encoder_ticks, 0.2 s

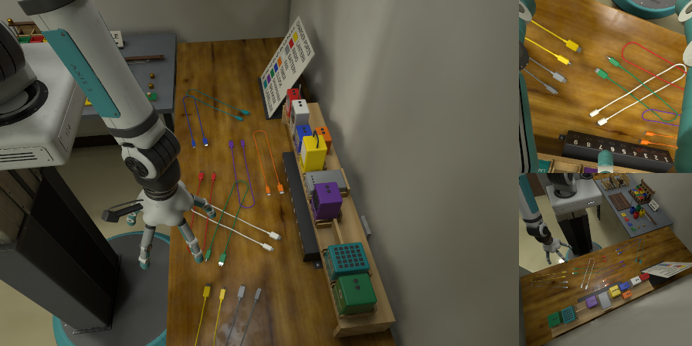R joints 33 26 136 -2 21 -88, 337 -186 255, -6 3 -100, 56 83 -1, 158, tips 0 -90 147, 86 -28 147, 53 73 147, -53 73 147, -85 -28 147. Torso joints 862. Base. Camera 471 -574 906, 8 62 -78, 99 -12 1
2429,2341,3601,2030,2291,1051,158,0,-90,147,86,-28,147,53,73,147,-53,73,147,-85,-28,147,862,0,0,2048

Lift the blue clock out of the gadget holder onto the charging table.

2316,2340,3617,2057,2269,1247,158,0,-90,147,85,-28,147,53,73,147,-53,73,147,-85,-28,147,862,0,0,2048
